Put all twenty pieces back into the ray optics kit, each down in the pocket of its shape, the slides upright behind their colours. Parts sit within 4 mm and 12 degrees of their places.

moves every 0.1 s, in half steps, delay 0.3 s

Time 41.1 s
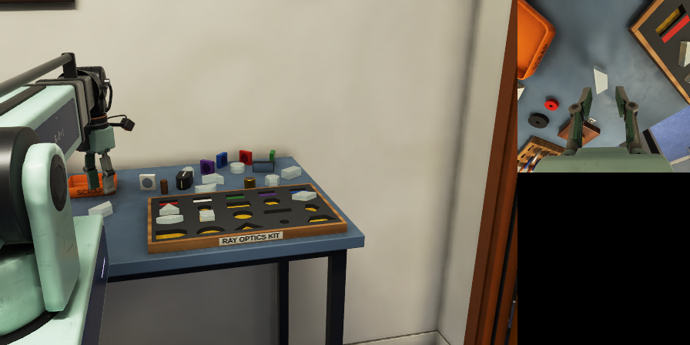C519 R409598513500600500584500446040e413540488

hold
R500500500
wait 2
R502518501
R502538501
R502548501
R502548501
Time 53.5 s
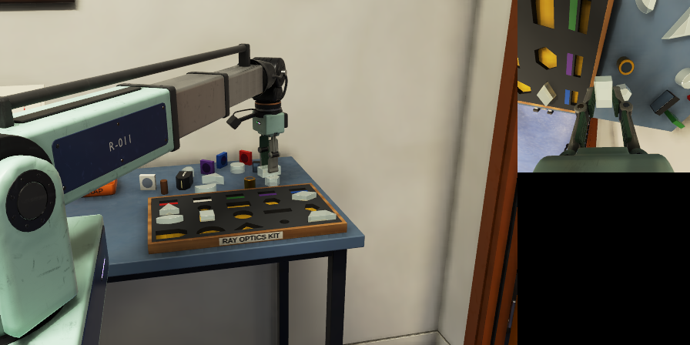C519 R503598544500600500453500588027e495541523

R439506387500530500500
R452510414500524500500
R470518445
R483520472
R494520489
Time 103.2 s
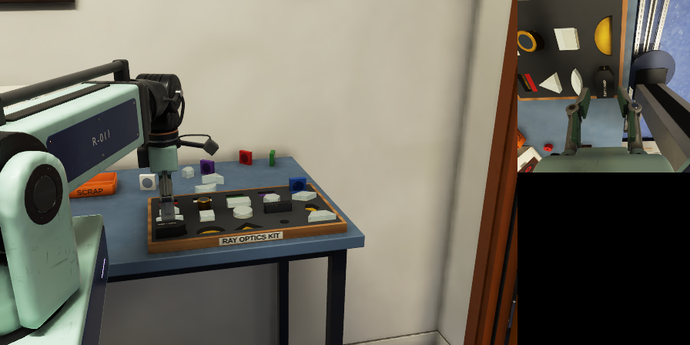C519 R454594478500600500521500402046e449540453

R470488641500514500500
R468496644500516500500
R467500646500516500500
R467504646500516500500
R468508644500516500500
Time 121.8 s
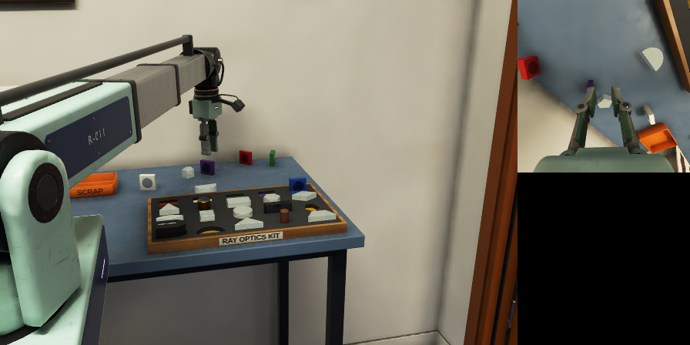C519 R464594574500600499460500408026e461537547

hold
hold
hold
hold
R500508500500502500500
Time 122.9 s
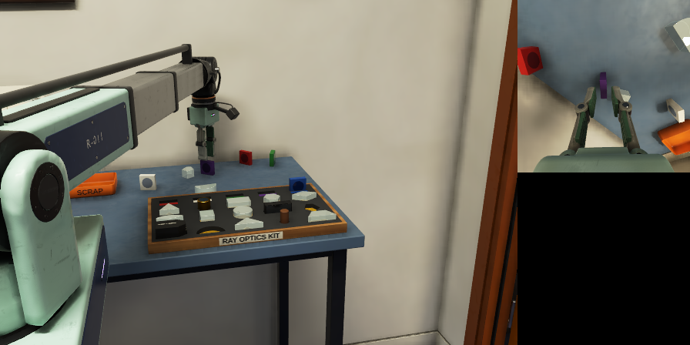C519 R462601582500600500455500411026e458544557

hold
hold
R500500500500500500474
hold
hold
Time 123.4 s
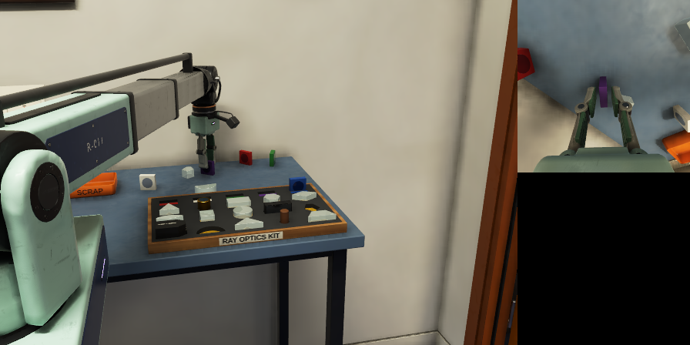C519 R462606582500600500454500411026e458548557

hold
hold
hold
R503488497
R507466492500498500500
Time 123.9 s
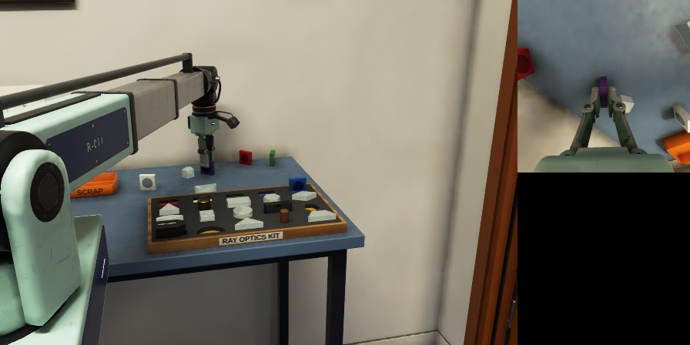C519 R462606582500600500454500411011e458548557

R521448474500490500500
R540442447500480500500
R562448421500470500500
R575462403500462500500
R584476393500458500500
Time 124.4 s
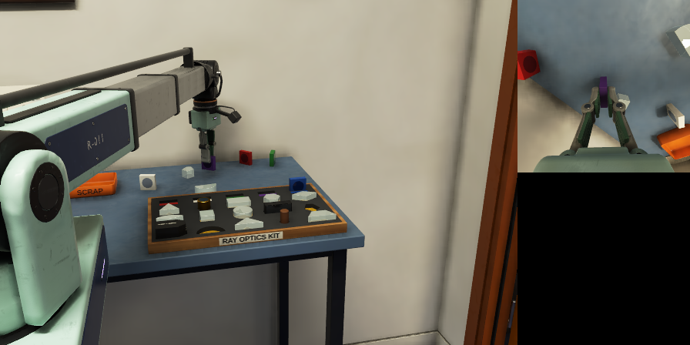C519 R464601580500600500457500410011e459545556

R587486390498458499500
R588492387498458499500
R588498387498456499500
R588500387500456500500
R590502387500456500500
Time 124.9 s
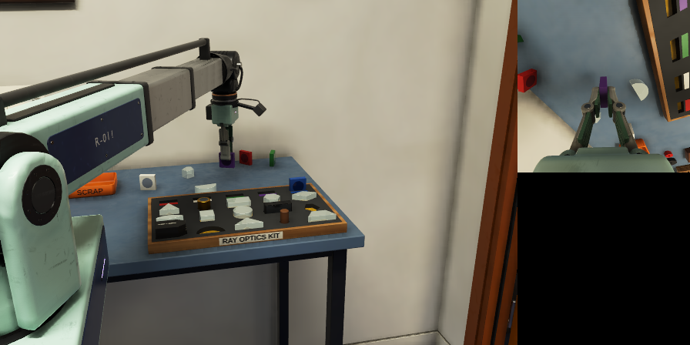C519 R479595561500600500481500402011e472538539

R584504393500458500500
R575506405500464500500
R557512428499472497500
R536518454499482497500
R518520477
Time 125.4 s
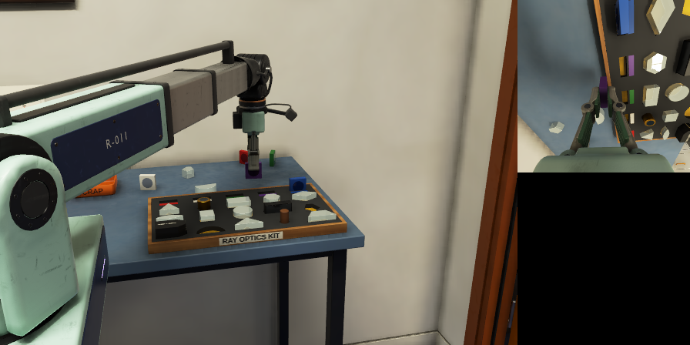C519 R497595539499600500511500401011e487538518

R508518490
R503512497
hold
R500504500
hold
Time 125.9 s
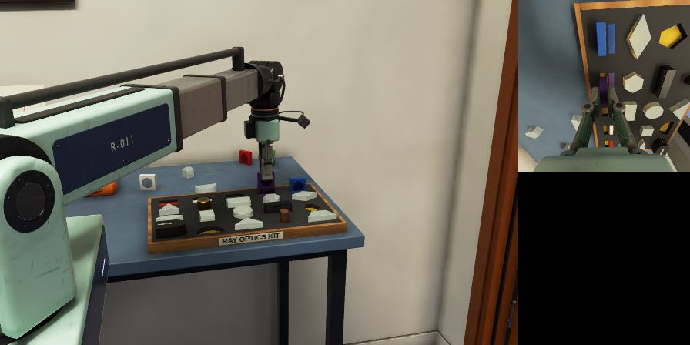C519 R503598532500600500521500402011e493541509

hold
hold
R500504500
R500510500
R500514500
R500518500
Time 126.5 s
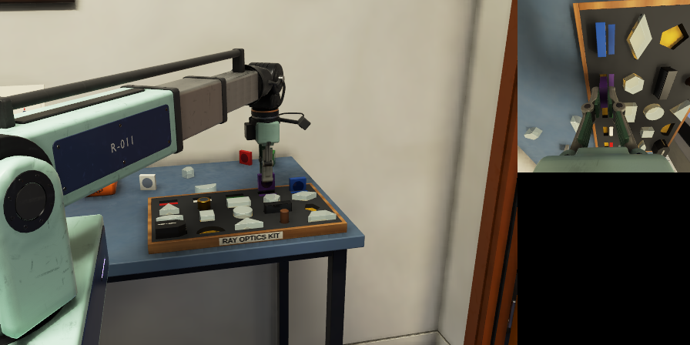C519 R503599532500600500521500402011e493542509

R500520500
R500520500
R500514500
hold
hold
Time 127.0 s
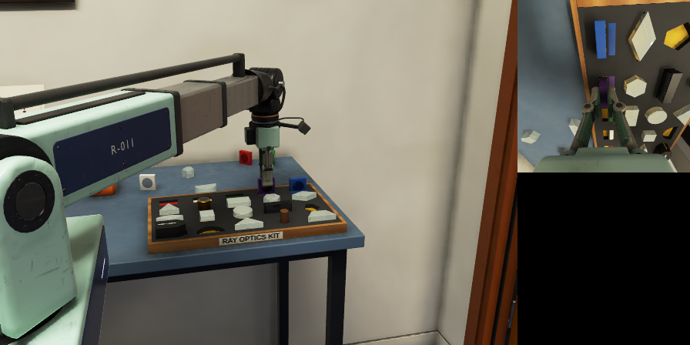C519 R503602532500600500521500402011e493544509

R500502500
hold
hold
R500502500500500500511
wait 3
R500486500
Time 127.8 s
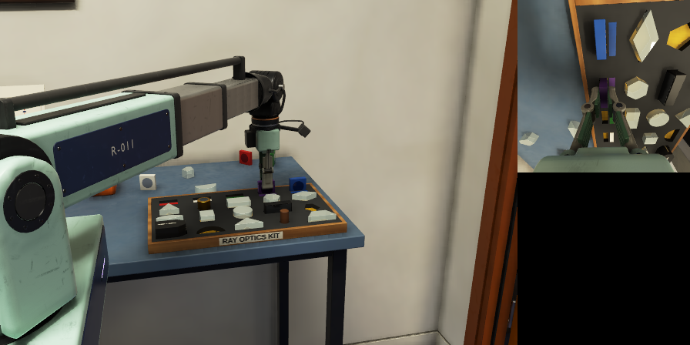C519 R503603532500600500521500402011e493546509

R500462500
R499430504
R499400508500502500500
R496390526500508500500
R489396554500518500500
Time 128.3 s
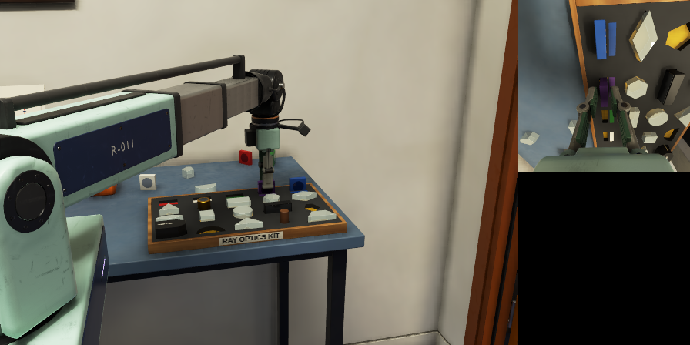C519 R503602532500600500521500402022e493544509

R484420584500528500504
R479452612499538502500
R476478630499544502500
R473494638500546500500
R471500641500546500500
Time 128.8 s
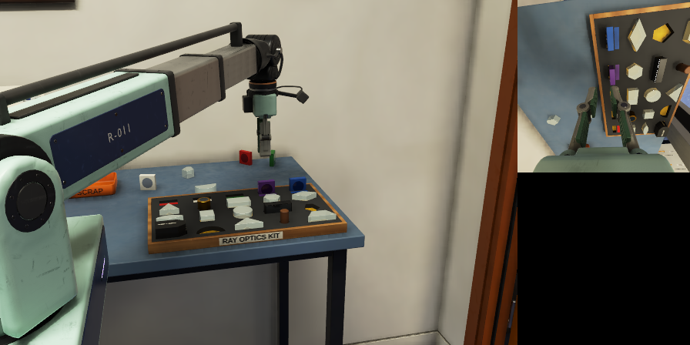C519 R501583538501600500514500401022e492528515

R471500641500546500500
R471504641502548501500
R471510641502548501500
R472518640502548501500
R473530638500546500500
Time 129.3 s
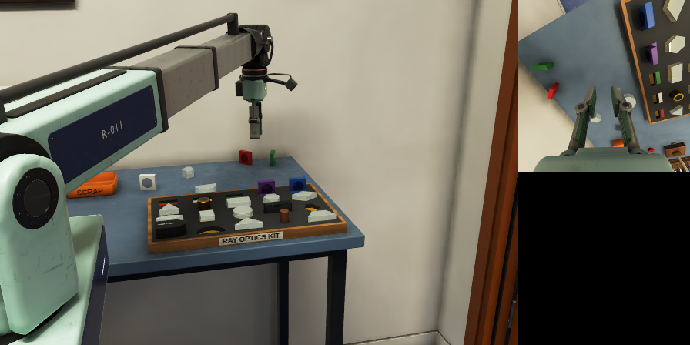C519 R496580565500600499483500401026e488525541

R475546628500542500500
R479564612500536500500
R484574584500528500500
R488574556502518501500
R494562532502510501500
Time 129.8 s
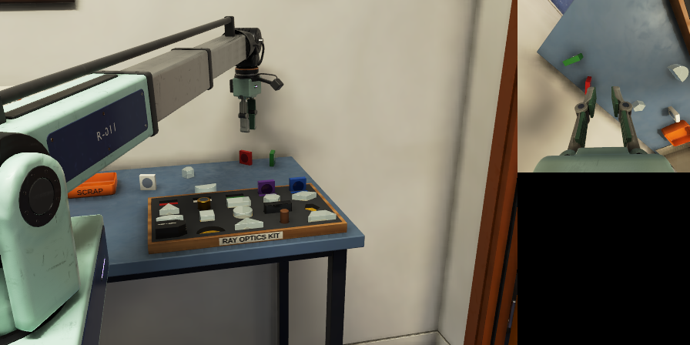C519 R490584592500600500453500412026e484529568

R497546514
R500526506500502500500
R499514502
hold
hold
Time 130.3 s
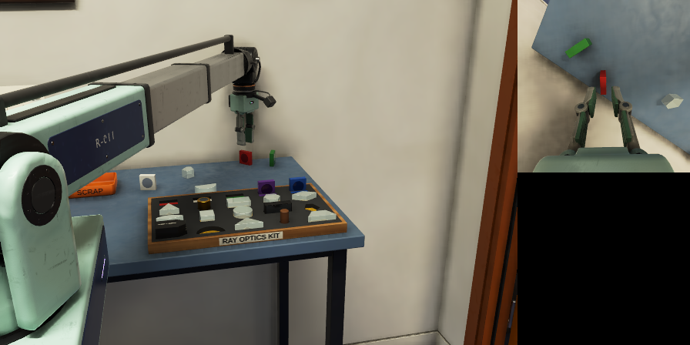C519 R488597604500600500441500419026e482540580

hold
hold
R500508500
R500516500
R500532500
R500542500
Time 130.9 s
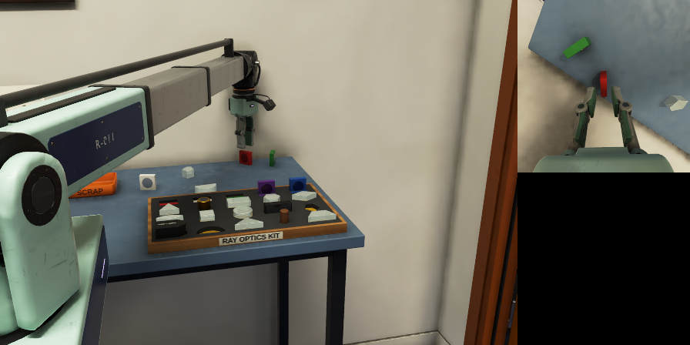C519 R488599604500600500441500419026e482542580

R500538500
R500526500
R500514500
hold
hold
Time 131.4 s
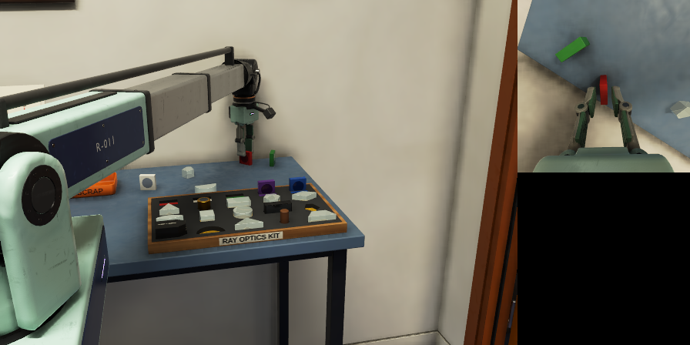C519 R488605604500600500441499419026e482547580

R500502500500502500474
hold
R500500500
hold
hold
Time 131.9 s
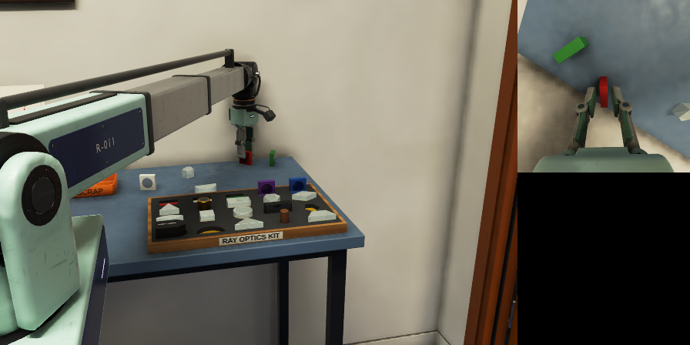C519 R488606604500600500441500419026e482549580

hold
R501496498
R497476490500496500500
R489456478500492500500
R474444447501484498500
R456446416500476500500
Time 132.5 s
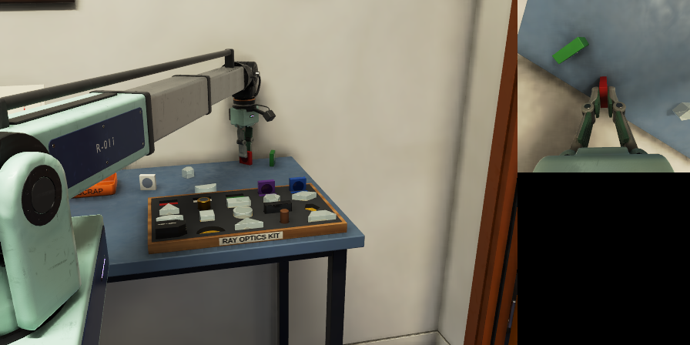C519 R488606604500600500440500420011e482549580

R441458388500468500500
R435470373500464500500
R431482367500462500500
R431488365500462500500
R431492365500460500500
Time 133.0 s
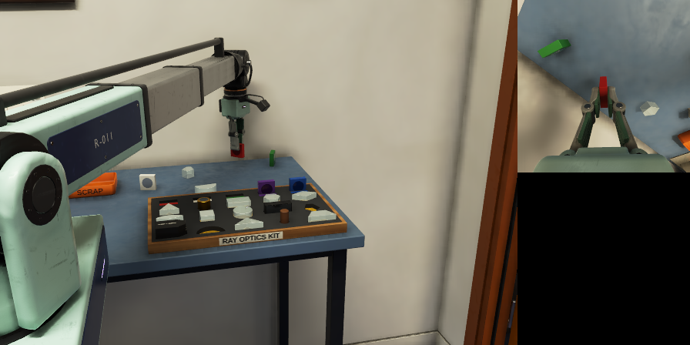C519 R481597590500600500452500412011e477541569

R431496365500460500500
R429498364500460500500
R429498364497462501500
R430500362497462501500
R432500363497462501500
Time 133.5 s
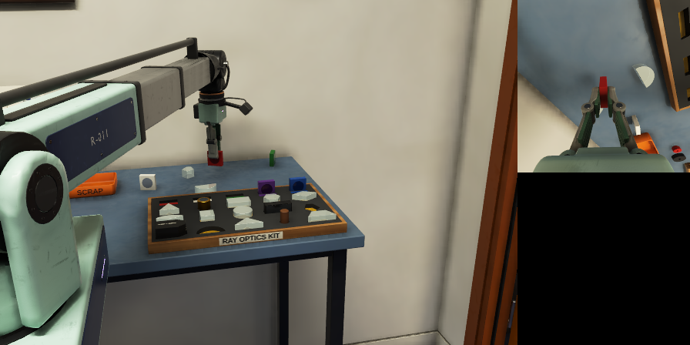C519 R468595564500600501478501403011e464538541

R432502363500460500500
R431504367500460500500
R439506379500464500500
R448508397500470500500
R464514429499480502500
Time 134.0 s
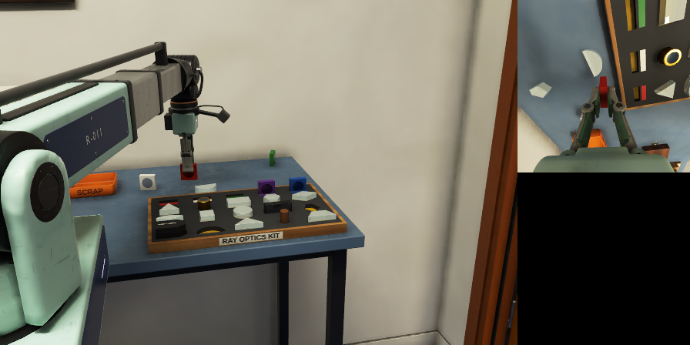C519 R454595536500600500504500400011e452538514

R478518457
R490520481
R497516492500498500500
R499510497
hold
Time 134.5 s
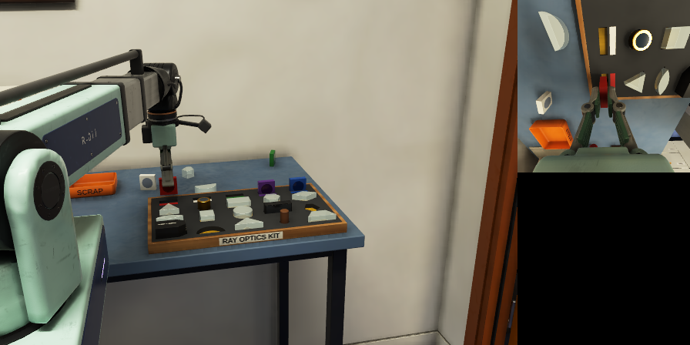C519 R446597520500600500520500402011e444540495

hold
hold
R500506500
R500510500
R500516500
R500518500
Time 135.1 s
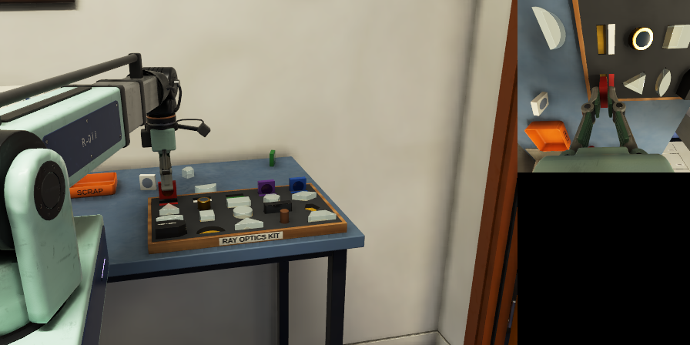C519 R446599519500600500521500402011e443542494

R500520500
R500520500
hold
hold
hold
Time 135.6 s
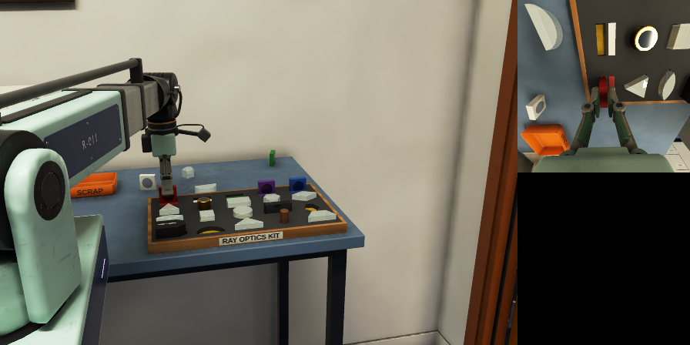C519 R446602519500600500521500402011e443544494

R500502500
hold
hold
R500500500500500500511
hold
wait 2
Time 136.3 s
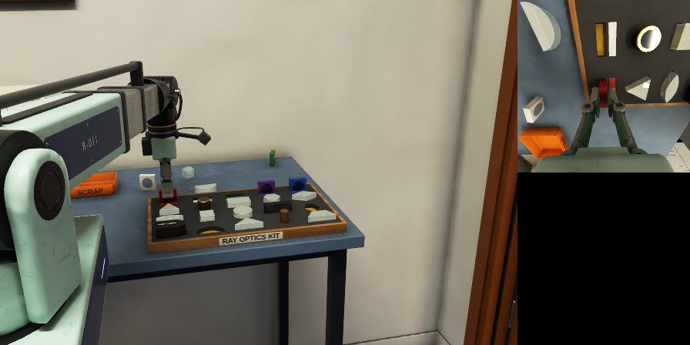C519 R446603519500600500521500402011e443546494

R500496500
R500478500
R499454502
R496424509500502500500
R489408522500504500500
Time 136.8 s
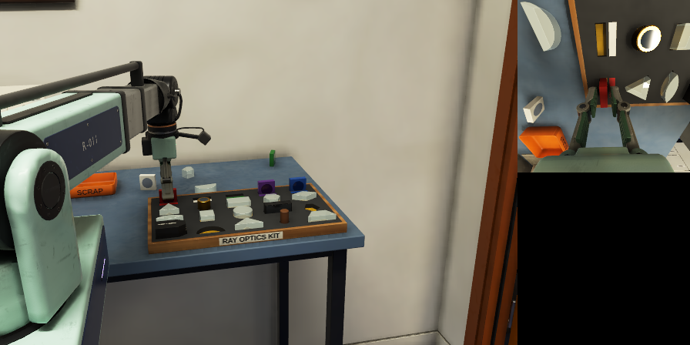C519 R446603519500600500521500402022e443546494

R472424549498510499500
R456454577498516499500
R445480601500522500500
R439494609500524500504
R436498612500524500500
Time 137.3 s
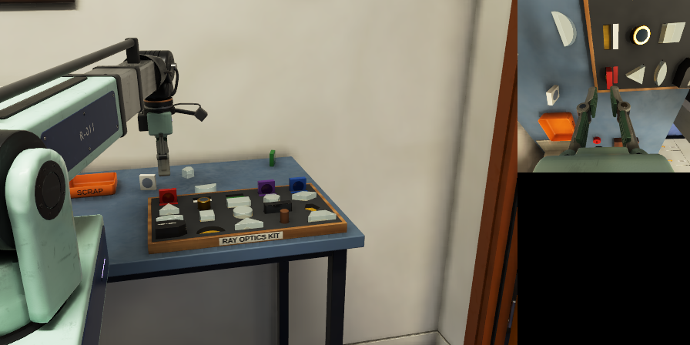C519 R443589523500600500518500402022e442535497

R438502611500524500500
R444520598500522500500
R455538581502518501500
R470552553
R484556530502506501500
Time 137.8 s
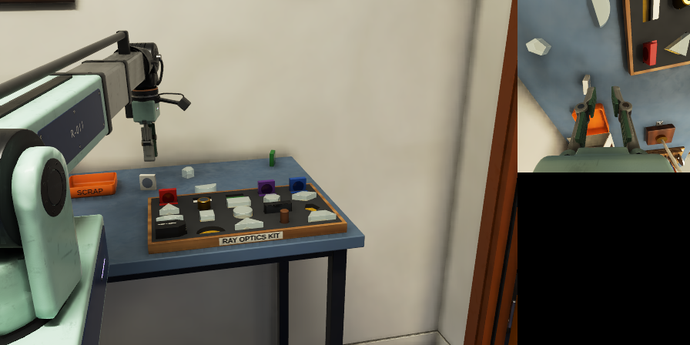C519 R431588545501600500502500400026e432532518

R493546512
R496532505
R499516502
R500508500
hold
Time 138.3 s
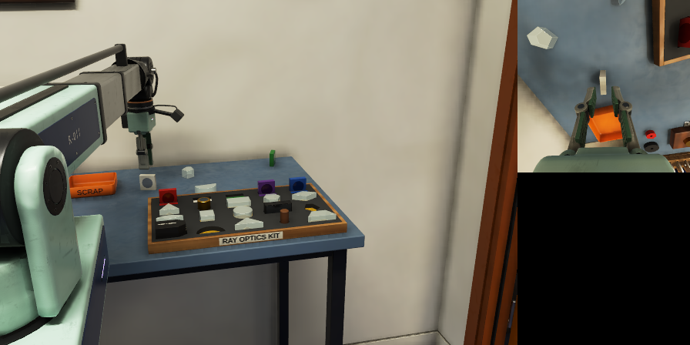C519 R426597553500600500495500400026e426540528

hold
hold
R500508500
R500518500
R500532500
R502540501
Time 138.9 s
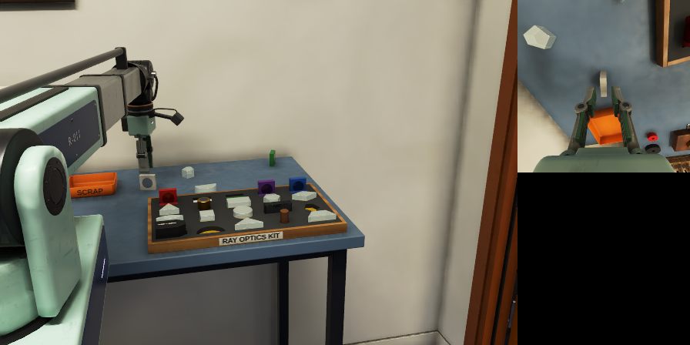C519 R426599553500600500495500400026e426542528

R502536501
R500528500
R500516500
hold
hold
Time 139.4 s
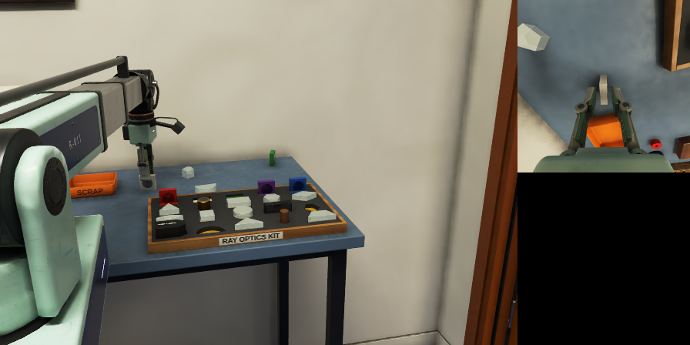C519 R426605554500600500495500400026e426547528

R500500500500500500474
hold
hold
hold
hold
hold
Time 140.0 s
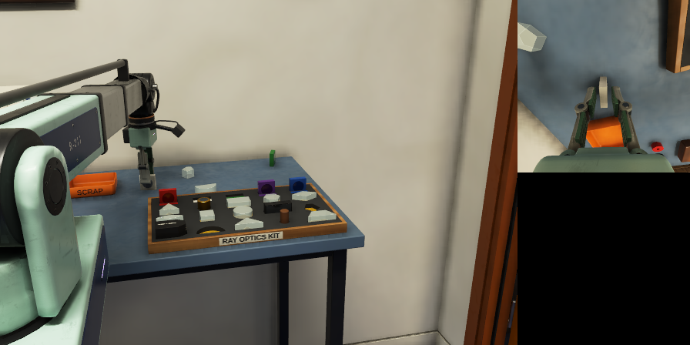C519 R426606554500600500495500400024e426548528

R500496500
R503478497
R510456491500498500500
R535442473500494500500
R557442454500490500500
R582454436500484500500
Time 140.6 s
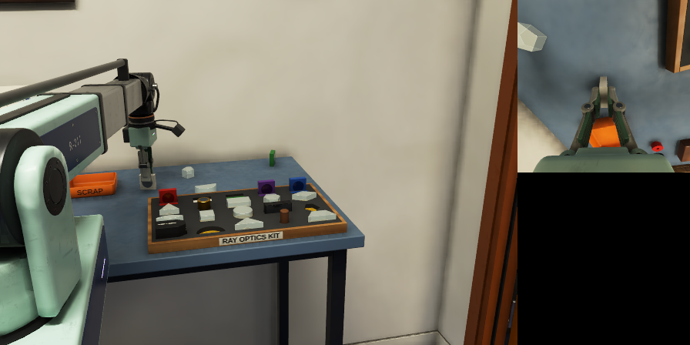C519 R426606554500600500495500400011e426548528

R592468425498482499500
R601482420498480499500
R602492418500480500500
R604498417500480500500
R603502416500480500500
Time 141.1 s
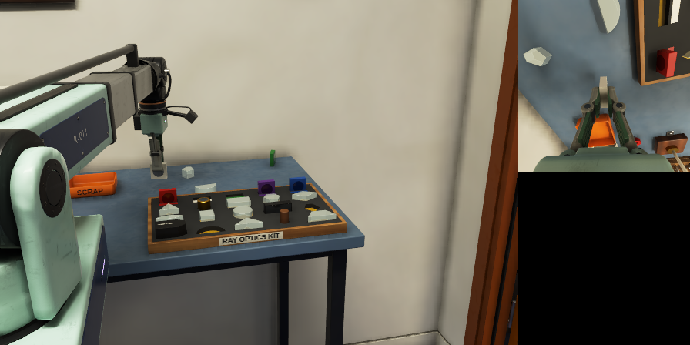C519 R437596545500600500503500400011e436539520

R592504425498482499500
R577508436498484499500
R554516457
R531520476
R513520490
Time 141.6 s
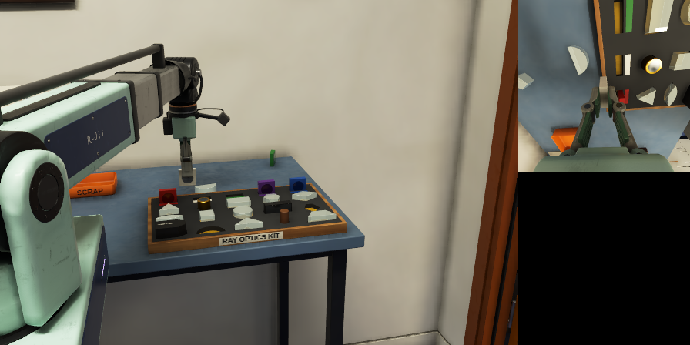C519 R458595529500600500516500401011e454539504

R505516498
R501510498
hold
hold
R500500500
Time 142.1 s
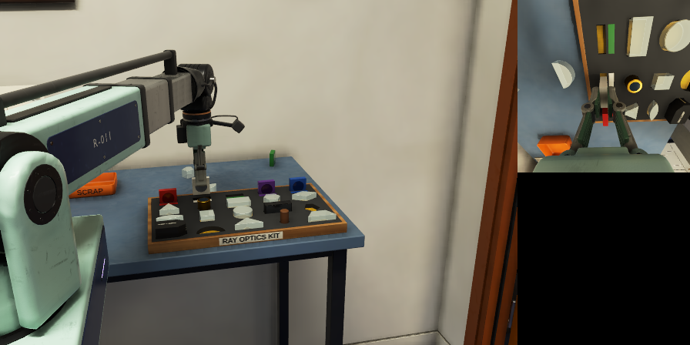C519 R465598523500600500521500402011e459541499

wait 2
R500504500500498500500
R500510500
R500516500
R500518500
R500520500
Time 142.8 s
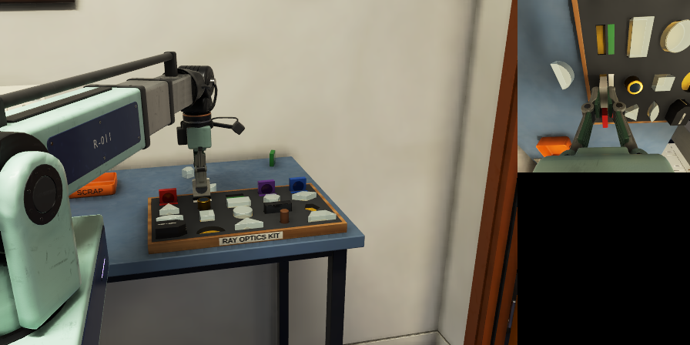C519 R465599523500600500521500402011e459542499

R500520500
hold
hold
R500504500
hold
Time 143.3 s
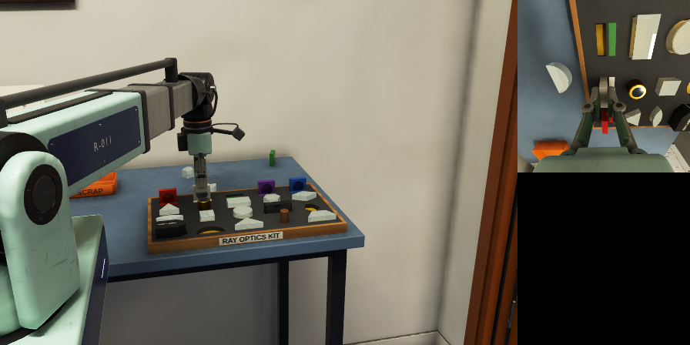C519 R465603523500600500522500402011e459545499

hold
hold
hold
R500500500500500500511
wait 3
R500486500
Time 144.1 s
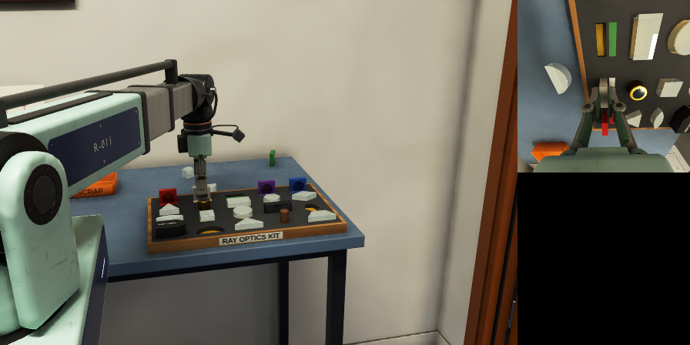C519 R465603523500600500522500402016e459546499

R499462502
R500430506
R497402514500502500500
R489400539500504500500
R479422574500508500500
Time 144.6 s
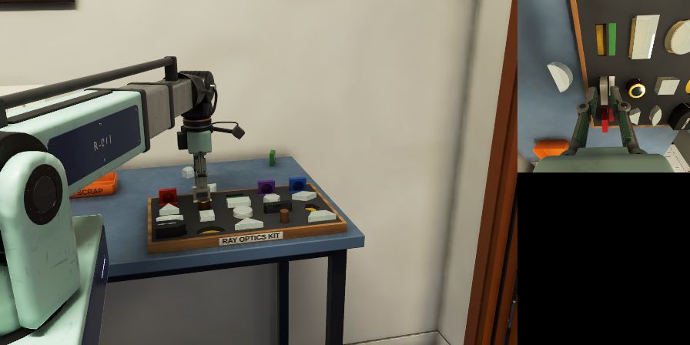C519 R465600523500600500522500402022e459544499

R470454607500512500533
R464480628500514500500
R460492637500514500500
R459498639500514500500
R459508641500514500500
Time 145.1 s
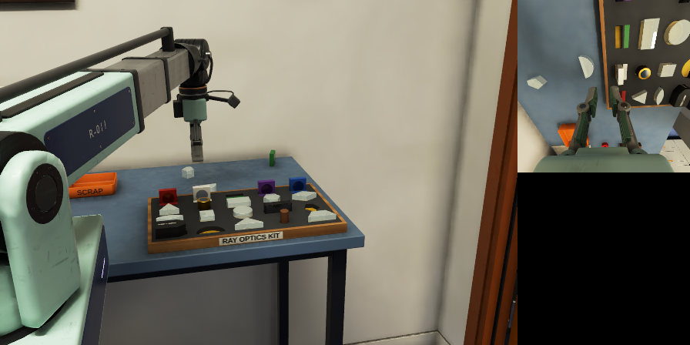C519 R461585535500600500517500401022e457530508

R459518639502514501500
R462534631502512501500
R467552616502512501500
R474564591
R482568562500506500500
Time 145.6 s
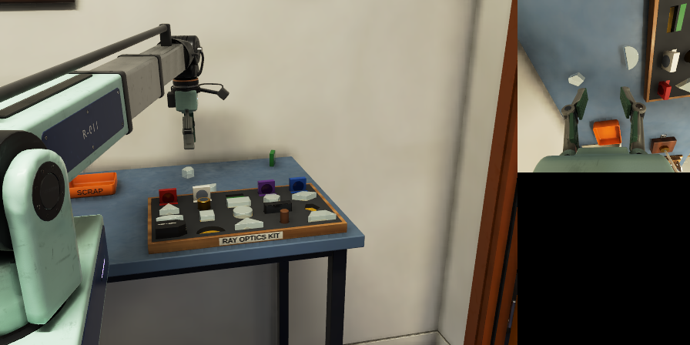C519 R453586563500600500507500400055e451530535

R488560534
R494544515
R498526506
hold
hold
